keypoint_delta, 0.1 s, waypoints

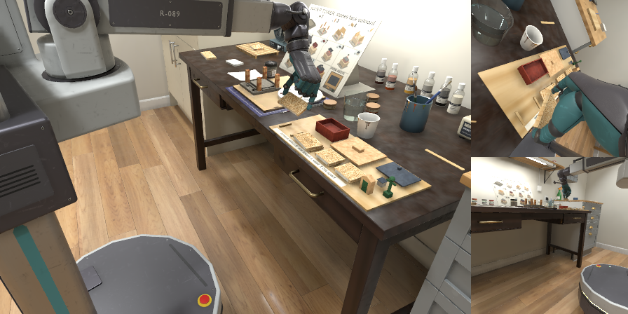R 179 400 930, -31 95 -1, 63 20 -75, 49, tips 15 -3 122, 15 92 122, 7 32 72, -8 28 65, -17 31 57. Base. Camera 1267, -1 54 84, 100 2 0

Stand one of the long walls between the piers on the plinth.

R490480469529498536531502588t500515501i501489502m500500499r500500498l500500500 B501501500
